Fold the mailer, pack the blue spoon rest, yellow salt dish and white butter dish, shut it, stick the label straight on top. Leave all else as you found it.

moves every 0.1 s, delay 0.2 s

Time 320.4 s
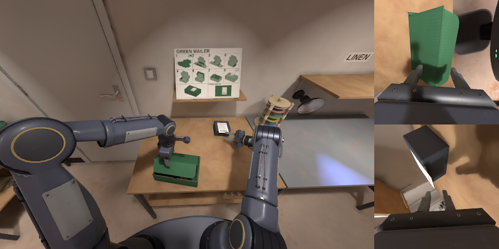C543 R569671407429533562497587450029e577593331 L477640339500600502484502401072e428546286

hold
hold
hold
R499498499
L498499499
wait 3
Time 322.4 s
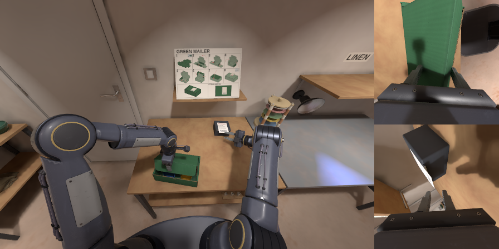C543 R569671407429533562497587450029e577593331 L477658342501600506483506402072e432551295

L498516494514500498497
L498515493514500498527
L498510491507500499500
L498504490498500500500
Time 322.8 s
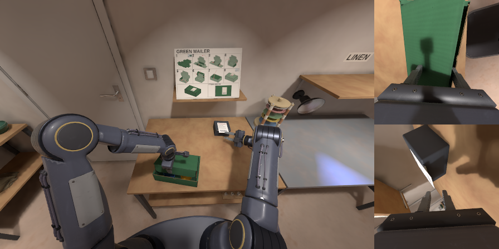C543 R569671407429533562497587450029e577593331 L477665341504598521483522404073e436549293

L497503486491500502500
L496504484488500502500
L497506487487500502500
L498508492487500502500
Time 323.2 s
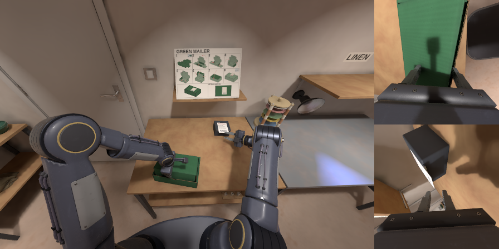C543 R569671407429533562497587450029e577593331 L476666337504598521483521404086e436549293

L499509494488500502500
L499510496490500501500
L499510497494500501500
L499510497
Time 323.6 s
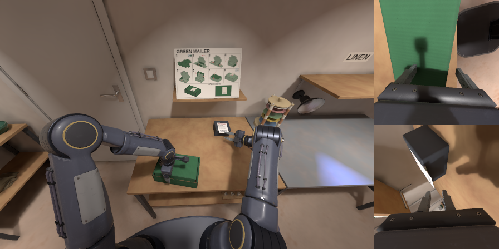C543 R569671407429533562497587450029e577593331 L476669334501600505483505402100e433553298

L499507498
hold
hold
R499504512500500499500 L499487502498500500495
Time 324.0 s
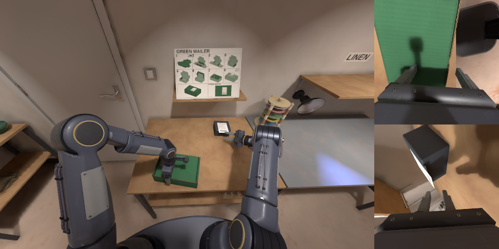C543 R569671407429533562497587450029e577593331 L476672334500600501483501401100e434556301

R500508524 L499474509498500500469
R500507527 L498474526
R501502522500500500471 L497484542500500500460
R501495513 L497493551500500500460
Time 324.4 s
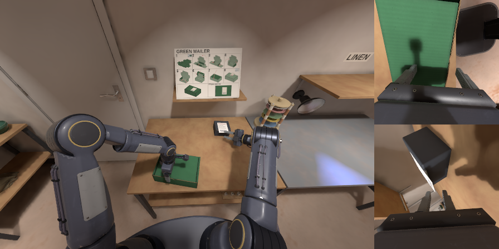C543 R569673412429534562498587450029e577597332 L475668336500600500483500401100e432554299

R500490505 L497496552500500500460
R500487500 L497496552500500500460
R499490499 L496497550500499500460
R499493501 L497498543501499500460
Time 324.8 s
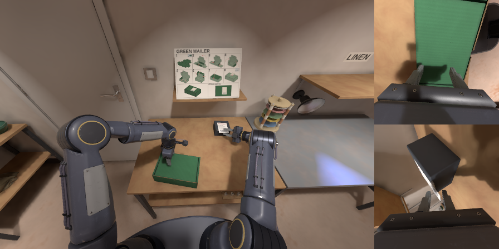C543 R569672418429534561498586450015e577600333 L474663357500600499483499401052e433563308

R499499500 L497498533501500500469
L499498518
hold
L500499500
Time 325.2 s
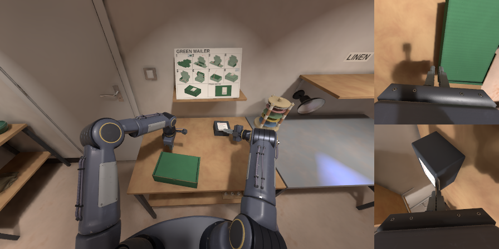C543 R569670418429534561498586450000e576599333 L473663373500600499484499401002e435570313

hold
R499497500
R499488500e495494500
R499476501e492485498
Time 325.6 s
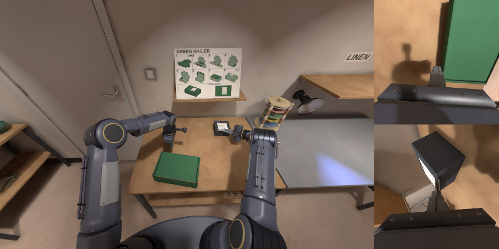C543 R569670418429534561498586450000e576599333 L474662375500600500483500401000e436571314

R499461501
R497454499
R487457489500501500500
R474471477
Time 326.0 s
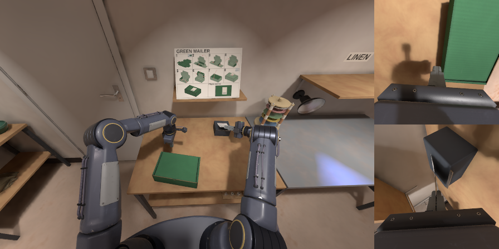C543 R569656419429534562498587450000e574589331 L473662374500600500483500401000e436571313

R464485468500501500500
R459494463501502500500e481464485
R458500461500502500500
R459501461
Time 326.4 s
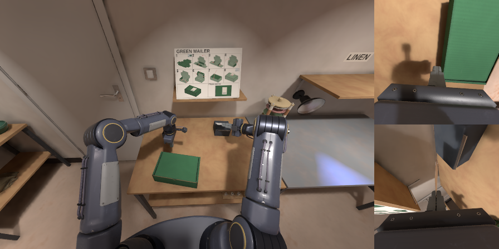C543 R558649409430534563496586450000e570576326 L474662374500600500483500401000e436571314

R459500462500501500500
R458501461500502500500
R459501462e486482487
R459501462500501500500e485484489
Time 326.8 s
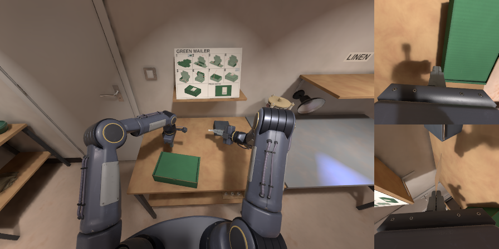C543 R540649392432533566495587450000e563561318 L474662374500600500483500401000e436571314

R459500462500502500500
R459500462
R459501462500501500500
R459501462500501500500
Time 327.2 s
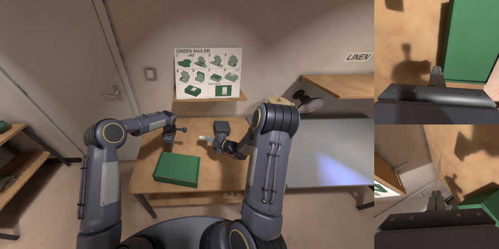C543 R525649379434533567493587451000e559556314 L474662375500600500483500401000e436571314

R459500462500502500500
R461500463500502500500
R465501467
R472501474500501500500
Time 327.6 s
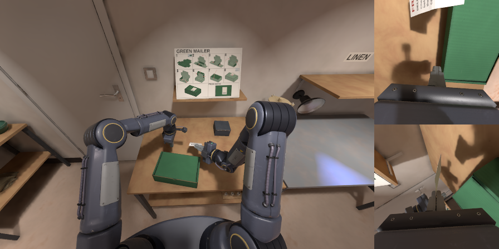C543 R509650364436533569492587451000e552553312 L474662375500600500483500401000e436571314

R483500485
hold
hold
R501499499
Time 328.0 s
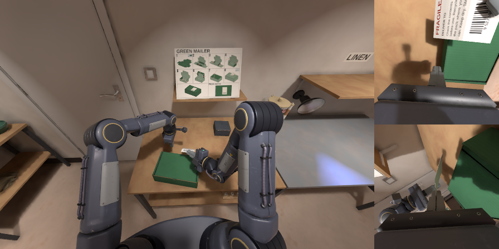C543 R499650355437534570492587451000e544553312 L474662375500600500483500401000e436571314

B499501500
B493507500
B482517500
B471527500
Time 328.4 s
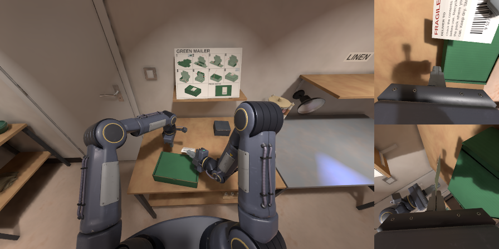C543 R499650355436534569492586450000e544553311 L473662374500600500483500401000e436571313

R497498496 B468531500
B472527500
B483517500
hold
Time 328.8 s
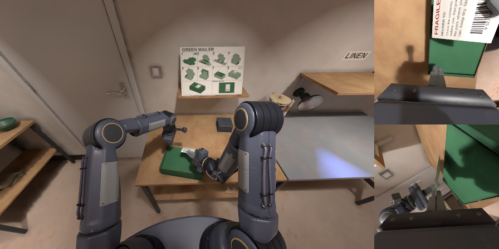C543 R499650355436533570492587451000e546552314 L474661375500600500483500401000e438570316

hold
hold
hold
hold
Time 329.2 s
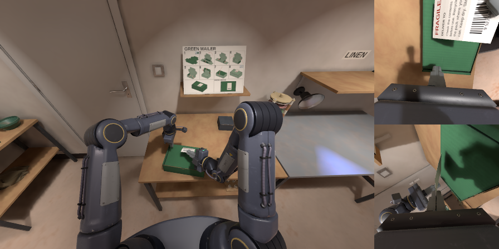C543 R499651355436534569492586450000e544553312 L474662375500600500483500401000e436571313

hold
hold
R501508499 L511499497
R503516498 L523499495
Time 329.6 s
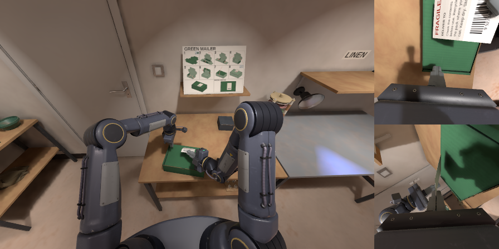C543 R499650355436534570492587451000e544553312 L474662375500600500483500401000e436571314

R502517498 L533499494
R501513496 L536499493
R499511494 L539499492
R499511492 L539500492
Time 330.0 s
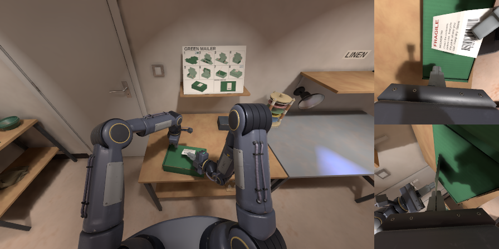C543 R500656355436534569492587451000e542557317 L483662373500600500483500401000e441571314

R498512492 L535506493
R499513493 L529511494
R499515494 L518516496
R499514496 L508517498
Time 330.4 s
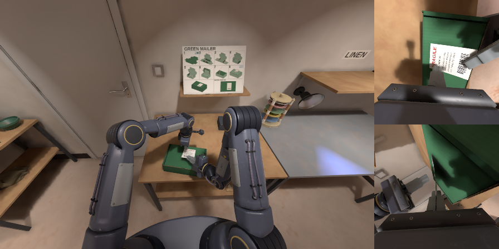C543 R499661352436534569492587451000e540563322 L498664370500600500483500401000e450573315

R499509497 L501516499
L500513499
L499509499
R499499499500500500513 L499506499
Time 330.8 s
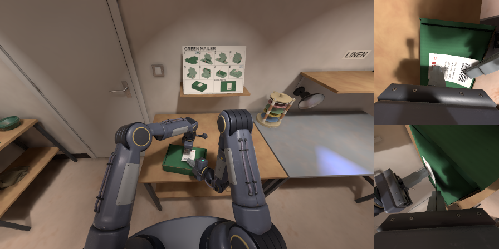C543 R499666351436534569492587451000e538570326 L502671370500600500483500401000e455577317

L499505499
hold
hold
L499505499
